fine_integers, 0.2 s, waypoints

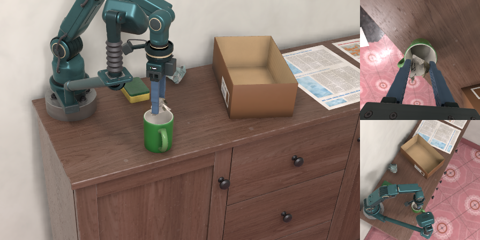R 159 -270 133, 0 0 -100, 67 74 0, 37. Camera -336 -1375 912, 37 74 -56, 90 -43 4
15927,-26961,13340,11305,29298,-51,3685

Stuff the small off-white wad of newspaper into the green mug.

15880,-26899,10431,11308,29316,-32,2925
